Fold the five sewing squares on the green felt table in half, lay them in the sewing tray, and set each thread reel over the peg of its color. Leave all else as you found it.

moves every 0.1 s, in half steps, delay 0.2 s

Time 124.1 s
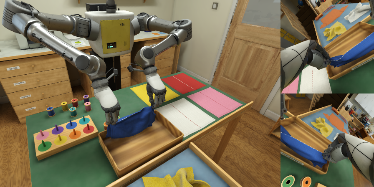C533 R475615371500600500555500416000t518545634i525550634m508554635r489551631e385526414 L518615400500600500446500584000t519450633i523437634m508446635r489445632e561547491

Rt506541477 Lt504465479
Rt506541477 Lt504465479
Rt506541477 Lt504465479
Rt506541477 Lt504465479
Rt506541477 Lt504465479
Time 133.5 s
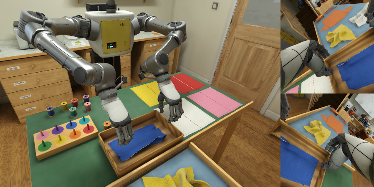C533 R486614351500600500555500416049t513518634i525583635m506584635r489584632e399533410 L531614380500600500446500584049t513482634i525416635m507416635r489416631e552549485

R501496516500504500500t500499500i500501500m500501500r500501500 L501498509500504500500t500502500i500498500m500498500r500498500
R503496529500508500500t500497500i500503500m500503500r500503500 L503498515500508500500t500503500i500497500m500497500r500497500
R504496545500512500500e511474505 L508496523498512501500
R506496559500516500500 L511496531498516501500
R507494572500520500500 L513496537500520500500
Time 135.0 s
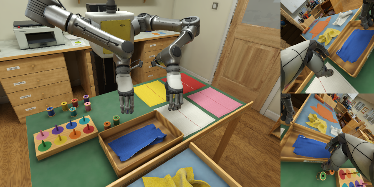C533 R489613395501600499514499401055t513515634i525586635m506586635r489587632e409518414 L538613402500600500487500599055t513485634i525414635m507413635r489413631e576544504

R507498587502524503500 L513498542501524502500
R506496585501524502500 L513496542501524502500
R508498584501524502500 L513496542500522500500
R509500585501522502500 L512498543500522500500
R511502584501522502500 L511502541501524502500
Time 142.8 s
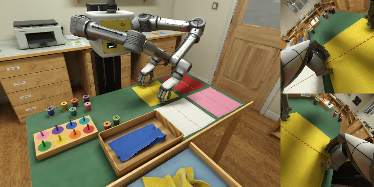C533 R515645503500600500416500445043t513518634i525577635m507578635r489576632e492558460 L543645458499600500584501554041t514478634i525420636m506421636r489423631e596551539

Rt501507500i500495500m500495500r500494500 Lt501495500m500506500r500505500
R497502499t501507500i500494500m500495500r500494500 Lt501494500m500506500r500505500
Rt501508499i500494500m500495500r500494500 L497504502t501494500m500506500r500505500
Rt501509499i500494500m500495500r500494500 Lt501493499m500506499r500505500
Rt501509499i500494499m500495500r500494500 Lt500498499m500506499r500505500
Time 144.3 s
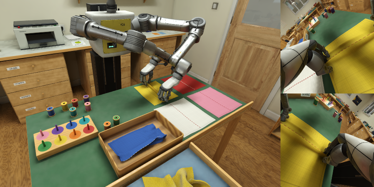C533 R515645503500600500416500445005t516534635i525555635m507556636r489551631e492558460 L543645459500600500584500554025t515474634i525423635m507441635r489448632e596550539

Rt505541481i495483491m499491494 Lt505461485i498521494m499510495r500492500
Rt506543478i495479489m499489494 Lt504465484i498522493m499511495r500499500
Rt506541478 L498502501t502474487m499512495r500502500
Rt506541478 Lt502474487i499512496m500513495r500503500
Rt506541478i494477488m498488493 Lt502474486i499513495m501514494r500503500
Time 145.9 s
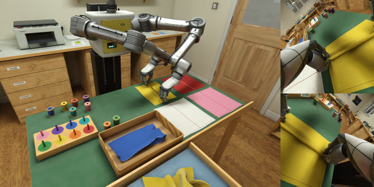C533 R515645503500600500416500446000t517541634i525554635m504551634r489550631e492558460 L543645459500600500584500554000t518453631i524438633m506446635r489446632e596550539

Rt506541478 Lt503470483
Rt506541478 Lt503470483i499517493
R498502501t506541478 Lt503470483
Rt506541478 Lt503470483
Rt505541478i493476488 Lt503470484
R496504501t505540478 Lt503470483
Rt505540478 Lt503470483
Rt505541478 Lt503470483r500501500
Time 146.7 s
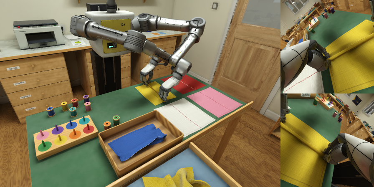C533 R515645503500600500416500446000t517542634i526554636m504551635r489550631e492558460 L543645459500600500584500554000t518453631i525438634m506446636r489447632e596550539

Rt506541478 Lt503470483
Rt506541478 Lt503470483
Rt506541478 L499502498t503470483
R497500499t506541478 L499498498t503470483
R497494499t506541478m501489494e498510497 L499494498t503470483
R496486501t506541478i492475487e494510492 L498486501t503470483
R495478503t506541478e496498493 L498476501t503470483
R497470502t506542477m498488493 L498470501t503470483
R497468502t506542477 L497468499t503470483
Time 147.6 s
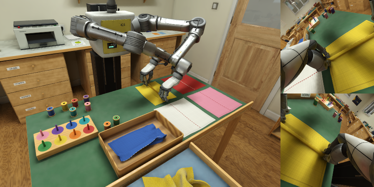C533 R515644503500600500416500446000t517542634i526555636m508552635r489551631e492559459 L543644459500600500584500554000t518453631i525438634m506446636r489447632e596550539

R497468502t506542477i491474487m498487493 L497468499t503470483
R498468501t506541477 L497466499t503470483
R498468501t506541477 L497466499t503470483
R496468501t506542477 L497464499t503470483
R496468501t506542477 L497466499t503470483
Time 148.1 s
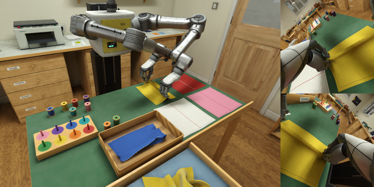C533 R515636503500600500416500446000t517542634i527554636m505551635r489551631e491554458 L543637459500600500584500554000t518453631i525438634m506446636r489447632e597545541

R496468501t506542477e500470500 L497466499t503470483e498496501
R498468501t506542477e501466502 L498466501t503470483e499484506
R498466501t506542477e499474498 L498466501t503470483
R497466502t506542477e499464503 L497464499t503470483
R496470501t506542477e500454507 L496466498t503470483
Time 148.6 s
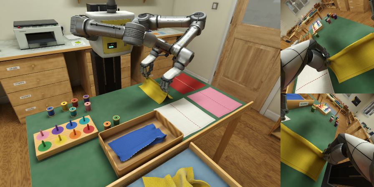C533 R515628503500600500416500445000t517542634i527555636m506551635r489551631e491547457 L543628459500600500584500554000t518453631i525438634m506446636r489447632e597541543

R496470501t506542477e499448510 L498468501t503470483
R498464501t506542477e499444513 L500464500t503470483
R498468501t506542477e498456511 L497466499t503470483
R497468499t506542477e494476499 L497466499t503470483
R497466499t506542477e494484494 L497466499t503470483
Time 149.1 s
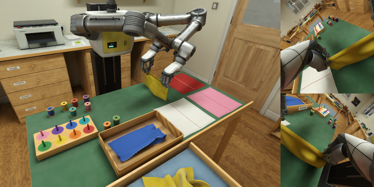C533 R515620503500600500416500446000t517542634i527555636m506551635r489551631e491534459 L543620459500600500584500554000t518453631i525438634m506446636r489447632e597536545

R496468501t506542477e494486494 L497466499t503470483
R497468502t506542477e496480501 L497466499t503470483
R497468502t506542477e496466508 L498466501t503470483
R497470502t506542477e495462511 L498470501t503470483
R497474502t506542477e494466509 L498472501t503470483
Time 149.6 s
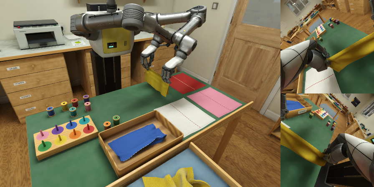C533 R515611503500600500416500445000t517543634i527555636m506551635r489551631e489528459 L543612459500600500584500554000t518453631i525438634m506446636r489447632e596532546

R498480501t506542477e496480505 L497478499t503470483
R497486499t506542477 L497484499t503470483
Rt506542477 L497492499t503470483
Rt506542477 Lt503470483
Rt506542477 Lt503470483
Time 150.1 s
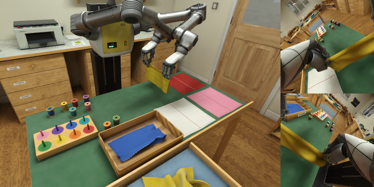C533 R515606503500600500416500446000t517543634i527555636m506551635r489551631e488520461 L543606459500600500584500554000t518453631i525438634m506446636r489447632e596529548

R497498502t506542477 Lt503470483
Rt506542477 Lt503470483
Rt506542477 Lt503470483
Rt506542477 Lt503470483
Rt506541477 Lt503470483
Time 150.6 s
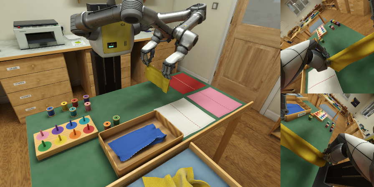C533 R515605503500600500416500446000t517543634i527555636m506551635r489551631e488520461 L543606459500600500584500554000t518453631i525438634m506446636r489447632e596529548

Rt506541477 Lt503470483
Rt506542477 Lt503470483
Rt506542477 Lt503470483
Rt506541477 Lt503470483
Rt506541477 L497498499t503470483
R494496494500498500500t506541477 L498496497500498500500t503470483
R489494488500496500500t506542477 L499492491500496500500t503470483
R484490477500492500500t506542477 L499488484500492500500t503470483
R481486467500488500500t506541477 L497484478499488498500t503470483
R478482460500484500500t506541477 L499482474499484498500t503470483
R476480456500484500500t506541477 L498480472500482500500t503470483
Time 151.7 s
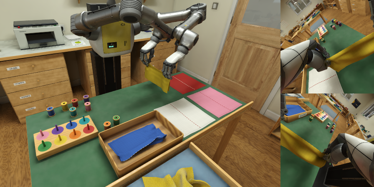C533 R513605500500600500418500443000t517543634i527555636m506551635r489551631e486519459 L544605457500600500582500557000t518453631i525438634m506446636r489447632e596529547

R473482453500482500500t506541477 L500482471498482501500t503470483
R475484452500482500500t506541477 L500482471498482501500t503470483
R474486450500482500500t506541477 L499488474500482500500t503470483
R472490451498482501500t506541477 L498490475499482498500t503470483
R471494452498482501500t506541477 L495492474499482498500t503470483e489486481
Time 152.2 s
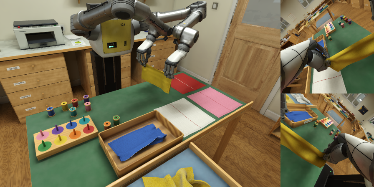C533 R508600488500600501427501431000t517543634i527555636m506551635r489551631e478514450 L544600450499600500572500569000t518453631i525438634m506446636r489447632e594526544

R472496451500482500500t506541477 L494494477499482498500t503470483e489486481
R472496451500482500500t506541477 L493496476499482498500t503470483e491490479
R471496450500482500500t506541477 L493498476500482500500t503470483e491492479
R471498450498480501500t506541477 L494498477500482500500t503470483e492496481
R473500448498480501500t506541477 L494496477499482498500t503470483e493498483
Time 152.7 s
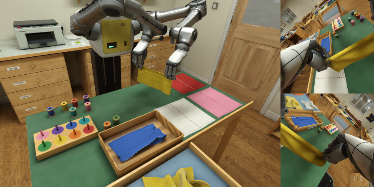C533 R502599475500600501439501421000t517543634i527555636m506551635r489551631e468510441 L543599443500600500560500580000t518453631i525438634m506446636r489447632e592522540

R474498450498482501500t506541477 L493496478499482498500t503470483e493498483
R474498450500482500500t506541477 L491498479498482501500t503470483e492500481
R474498450500482500500t506541477 L491498479498482501500t503470483
R476498449500482500500t506541477 L491496479499482498500t503470483
R474498447498482501500t506541477 L490496478499482498500t503470483
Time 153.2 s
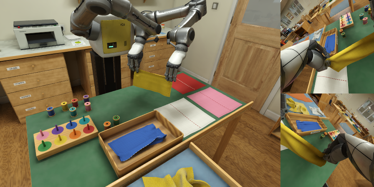C533 R496599461500600500454500411000t517543634i527555636m506551635r489551631e456508433 L542599437500600500546500589000t518453631i525438634m506446636r489447632e590520535

R474498447497482499500t506541477e446492476 L490498478500482500500t503470483
R477498448499480498500t506541477e442490478 L491498479500482500500t503470483
R477496448500480500500t506541477 L489498481499482498500t503470483
R477498448500482500500t506541477 L489498481499480498500t503470483
R477498448500482500500t506541477 L487498480498480501500t503470483
